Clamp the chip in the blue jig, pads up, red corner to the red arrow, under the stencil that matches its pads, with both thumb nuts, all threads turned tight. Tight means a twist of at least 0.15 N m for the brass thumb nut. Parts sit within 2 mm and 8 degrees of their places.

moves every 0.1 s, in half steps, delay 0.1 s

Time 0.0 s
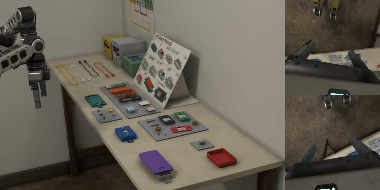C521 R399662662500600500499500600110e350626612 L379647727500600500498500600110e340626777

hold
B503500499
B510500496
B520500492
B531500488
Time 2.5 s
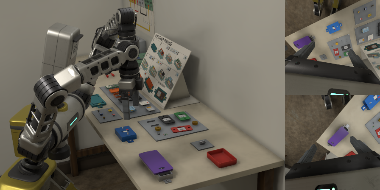C521 R484662627500600500524500597110e425626592 L481647695500600500524500597110e457626754

hold
hold
hold
L508516501500494500460
L518534499500488500460
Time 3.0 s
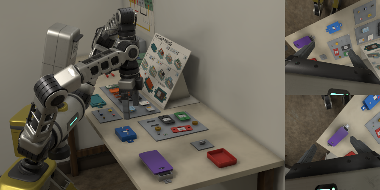C521 R484662627500600500524500597110e425626592 L481647695500600500523500597110e457626754

L530552499500484500460
L538564498500482500460
L544574499500480500461e518516511
L546580499500478500500
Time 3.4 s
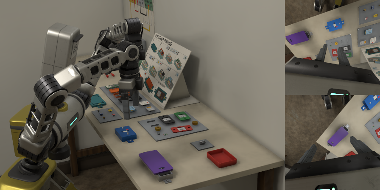C521 R484662627500600500524500597110e425626592 L488659695500600500511500599026e460629756

L546580499500478500500
L546582499500480500500
L546582499500480500500e525520502
L548582499500478498500e524518498
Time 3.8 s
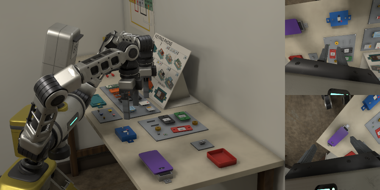C521 R485662627500600500524500597110e425626592 L498677695500600500496500600025e465634758

L548580499500478498500
L546582499500480500500e538538500
L544582499500480500500e540540498
L544580497500478500500
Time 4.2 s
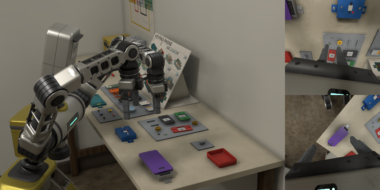C521 R484662627500600500524500597110e425626592 L508694694500600500480499598025e472639757

L536570499500478498500
L526560500500480498500
L514544500498484500500
L508530499500488500500
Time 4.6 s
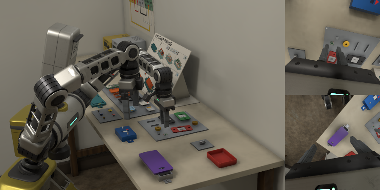C521 R484662627500600500524500597110e425626592 L515709694500600500465500594025e478645755

L502514500
L500504500
L500500500
hold
hold
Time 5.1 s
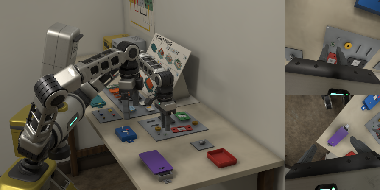C521 R484662627500600500524500597110e425626592 L516711694500600500461500592025e479646755

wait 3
L498518500500502500494
L496534501500504500500
L498536500
L500526500
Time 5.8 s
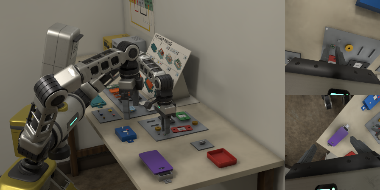C521 R485662627500600500524500597110e425626592 L515716694500600500463500593019e480648755

L500514500
hold
hold
L500506500500500500495
hold
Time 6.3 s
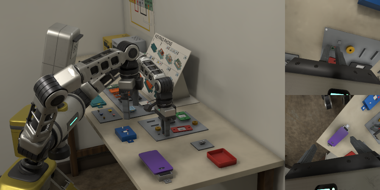C521 R484662627500600500524500597110e425626592 L515718694500600500463500593019e481649756

hold
L500506502500500500497
hold
L498506502500500500493
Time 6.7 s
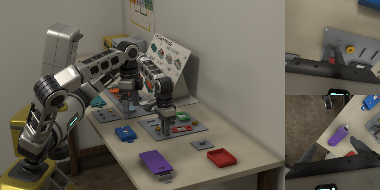C521 R484662627500600500524500597110e425626592 L516718694500600500463500593014e481649756

L498506500500500500493
L500506500
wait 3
L500500500
hold
hold
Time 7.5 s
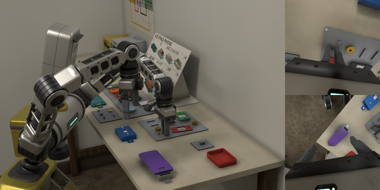C521 R484662627500600500524500597110e425626592 L516718694500600500463500593014e481649756

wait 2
L500500500500500500510
L500502500500500500506
L500504500
L500506500
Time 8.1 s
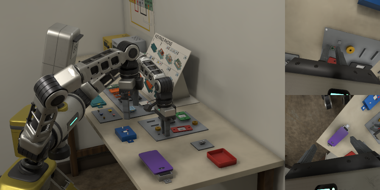C521 R484662627500600500524500597110e425626592 L515718694500600500463500593020e481649756

hold
L500508500
hold
hold
L500508500500500500495
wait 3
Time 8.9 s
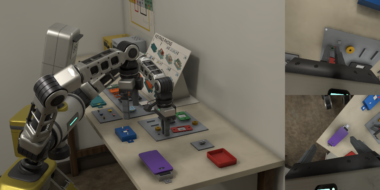C521 R484662627500600500524500597110e425626592 L515718694501600500463500593015e481649756

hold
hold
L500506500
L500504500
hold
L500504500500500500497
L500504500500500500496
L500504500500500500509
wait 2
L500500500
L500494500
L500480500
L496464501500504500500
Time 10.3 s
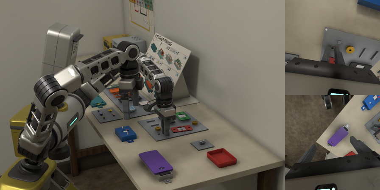C521 R485662627500600500524500597110e425626592 L515718694500600500463500593015e481649756

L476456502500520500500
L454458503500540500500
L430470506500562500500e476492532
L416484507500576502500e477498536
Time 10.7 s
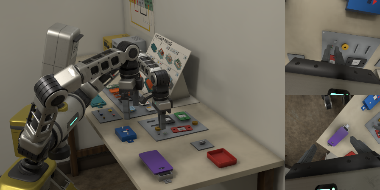C521 R485662627500600500524500597110e425626592 L510709694501600500477500597014e478647758

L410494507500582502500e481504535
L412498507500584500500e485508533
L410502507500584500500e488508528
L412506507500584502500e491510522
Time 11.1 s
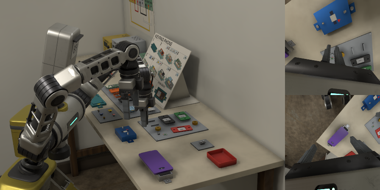C521 R484662627500600500524500597110e425626592 L492707696501600500535500594014e474647766

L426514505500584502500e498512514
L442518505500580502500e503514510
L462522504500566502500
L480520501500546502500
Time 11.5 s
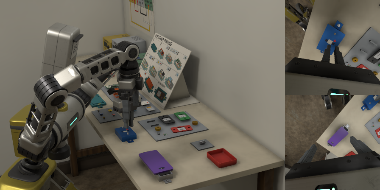C521 R484662627500600500524500597110e425626592 L476709697500600500583500556014e473649769

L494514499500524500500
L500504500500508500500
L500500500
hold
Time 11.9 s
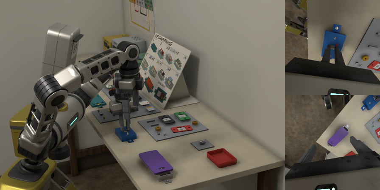C521 R484662627500600500524500597110e425626592 L474712698500600500593500536014e474652770

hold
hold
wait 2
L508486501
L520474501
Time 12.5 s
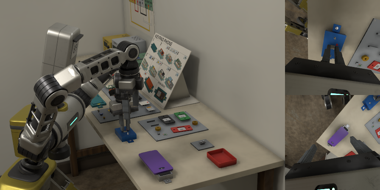C521 R484662627500600500524500597110e425626592 L474712698500600500593500536014e474652770

L547474501
L571484503
L588492505e511508492
L594496504e514508488
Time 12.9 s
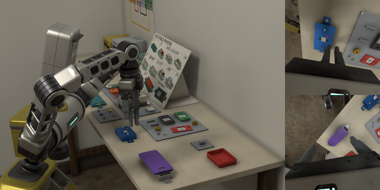C521 R485662627500600500524500597110e425626592 L485707698499600500593501536014e475653770

L598500503e520512483
L596506504e521512479
L583512504e519510479
L567514502
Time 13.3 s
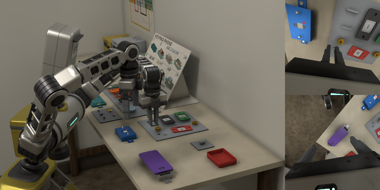C521 R485662627500600500524500597110e425626592 L505708699499600500593501536014e479655766

L543518502
L522520501
L508512499
L502504500
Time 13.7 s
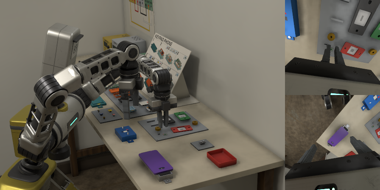C521 R484662627500600500524500597110e425626592 L513711699499600500593501536014e482657764

hold
L500500500
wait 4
L500510500500500500494
L498522500
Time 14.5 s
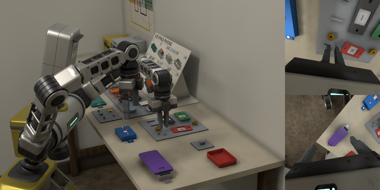C521 R484662627500600500524500597110e425626592 L514712699500600500593500536013e482657764

L498528500
L498526500
L500518500
L502510498
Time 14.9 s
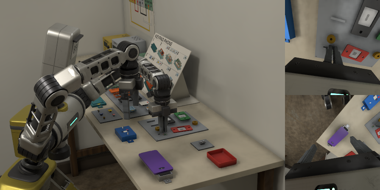C521 R484662627500600500524500597110e425626592 L513717699499600500593501536006e483659764

L503504491
L506502483
L509500476
L510500474
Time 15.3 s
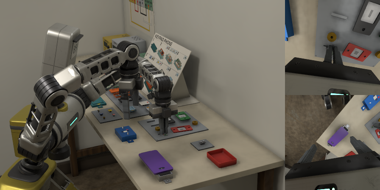C521 R484662627500600500524500597110e425626592 L514718696500600500593500537006e484660762

L509500476e509492476
L509500478e507492479
L508500483
L504500487
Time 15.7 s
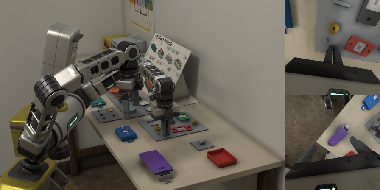C521 R484662627500600500524500597110e425626592 L516718692500600500593500537006e486658757

L501496494
L501492496500500500516
L506490483
L512494470
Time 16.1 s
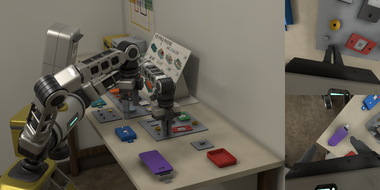C521 R484662627500600500524500597110e425626592 L517717690499600500593501537021e486658756

L511498466
L510502472
L506502485
hold
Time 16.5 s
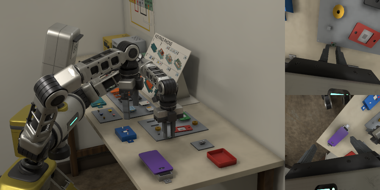C521 R484662627500600500524500597110e425626592 L519717683499600500593501536022e488658749

hold
L500500500
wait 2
L500504500
L500508500
L500508500
